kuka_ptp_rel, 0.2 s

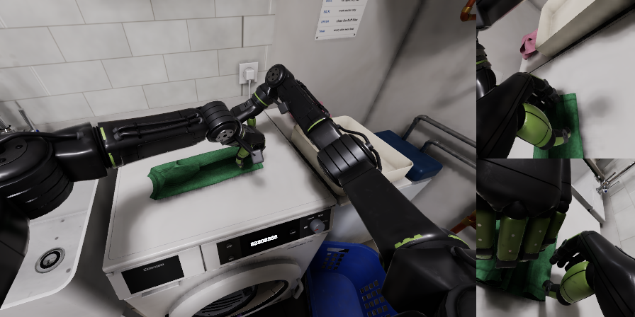R joints 74 23 -39 43 84 -91 -75, 630 -205 902, 9 4 -99, 9 99 5, 29, tips 16 26 124, 21 69 125, 4 71 125, -12 70 122, -28 72 109. L joints 95 -3 -98 73 76 -45 16, 522 -196 909, 21 1 -98, -41 91 -8, 43, tips 16 -17 124, 21 -76 126, 4 -75 125, -12 -75 122, -27 -77 109. Torso joints 341. Base. Head -18 42. Camera 104 -28 1316, 71 -23 -67, -31 -95 0

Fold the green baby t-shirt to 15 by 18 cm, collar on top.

R: PTP_REL {A1 0.40, A2 -0.38, A3 -0.10, A4 -0.96, A5 0.00, A6 -0.25, A7 -0.56}
R: GRIP(27.5)
R: SET_thumb({thumb_x -0.6, thumb_y -1.6, thumb_z 0.5})
R: SET_index({index_x 0.0, index_y 0.6, index_z 1.0})
L: PTP_REL {A1 -3.12, A2 -2.40, A3 3.67, A4 -5.07, A5 1.08, A6 -1.70, A7 -7.80}
L: GRIP(35.7)
L: SET_thumb({thumb_x -0.1, thumb_y -2.1, thumb_z 0.0})
L: SET_index({index_x 0.0, index_y 3.4, index_z 0.0})
L: SET_middle({middle_x 0.0, middle_y 2.5, middle_z 0.0})
L: SET_ring({ring_x 0.0, ring_y 2.5, ring_z 0.0})
L: SET_little({little_x 0.0, little_y 2.6, little_z 0.0})
